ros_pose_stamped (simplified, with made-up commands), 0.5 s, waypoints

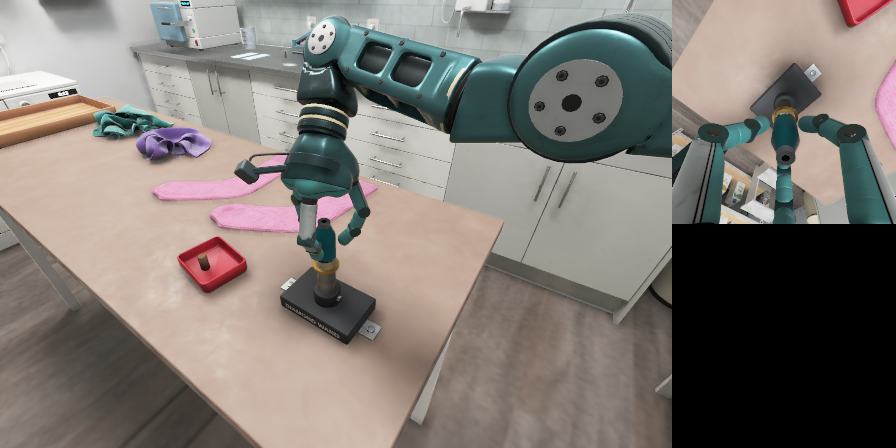R 645 -84 156, 0 0 -100, 20 -98 0, 40, tips 0 -28 152, 25 14 152, -24 14 152. Base. Camera 436 227 460, 42 -69 -60, -86 -51 -2
pose: {position: {x: 0.6446, y: -0.0837, z: 0.1564}, orientation: {x: 0.995, y: 0.099, z: -0.001, w: 0.001}}
gripper: {position: 0.0401}
thumb: {thumb_x: 0.0000, thumb_y: -0.0285, thumb_z: 0.1520}
index: {index_x: 0.0247, index_y: 0.0143, index_z: 0.1521}
middle: {middle_x: -0.0243, middle_y: 0.0140, middle_z: 0.1521}
base: {forward: 0.0000, left: 0.0000, turn_left: 0.000}

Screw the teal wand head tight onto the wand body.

pose: {position: {x: 0.6451, y: -0.0845, z: 0.1566}, orientation: {x: 0.996, y: 0.086, z: -0.001, w: 0.001}}
gripper: {position: 0.0321}
thumb: {thumb_x: 0.0000, thumb_y: -0.0245, thumb_z: 0.1520}
index: {index_x: 0.0207, index_y: 0.0123, index_z: 0.1521}
middle: {middle_x: -0.0203, middle_y: 0.0120, middle_z: 0.1521}
base: {forward: -0.0006, left: 0.0000, turn_left: 0.000}
